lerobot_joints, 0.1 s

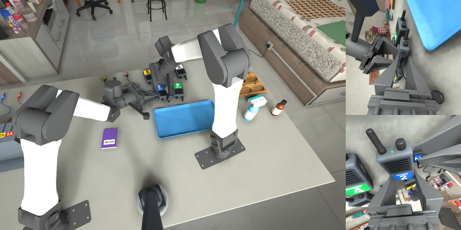R joints 9 16 112 22 78 15, 453 -194 26, 45 27 -85, -2 95 30, 49. L joints 41 43 109 -43 61 76, 403 -153 31, 31 -91 -29, -2 30 -96, 24. Camera -95 -28 633, 51 -22 -83, -40 -92 0
{"right_j1.pos": 8.6, "right_j2.pos": 16.4, "right_j3.pos": 111.7, "right_j4.pos": 22.4, "right_j5.pos": 78.2, "right_j6.pos": 14.8, "right_grip.pos": 66, "left_j1.pos": 40.7, "left_j2.pos": 43.4, "left_j3.pos": 109.2, "left_j4.pos": -43.4, "left_j5.pos": 61.1, "left_j6.pos": 76.2, "left_grip.pos": 32}

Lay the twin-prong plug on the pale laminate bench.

{"right_j1.pos": 8.6, "right_j2.pos": 16.4, "right_j3.pos": 111.7, "right_j4.pos": 22.3, "right_j5.pos": 78.2, "right_j6.pos": 14.7, "right_grip.pos": 53, "left_j1.pos": 40.7, "left_j2.pos": 43.5, "left_j3.pos": 108.9, "left_j4.pos": -43.4, "left_j5.pos": 61.0, "left_j6.pos": 76.2, "left_grip.pos": 11}
